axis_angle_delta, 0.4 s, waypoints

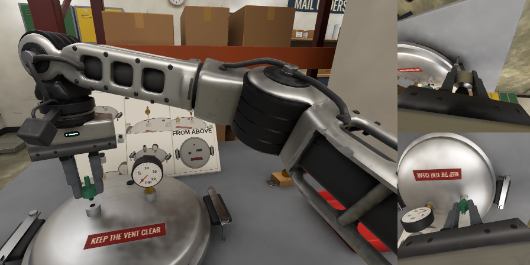R 453 83 126, 0 -1 -100, -14 99 -1, 21. L 360 265 120, 44 -24 -87, 48 88 0, 33. Base. Head -15 21. Camera 130 -25 333, 90 -25 -35, -27 -96 0

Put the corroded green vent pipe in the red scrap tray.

right position: -4.3 -4.0 4.4; rotation: 0.03 0.05 -1.00 6.7; gripper: 0.0
left position: 0.0 0.0 0.1; gripper: 0.0
base: 0.0 0.0 0.0
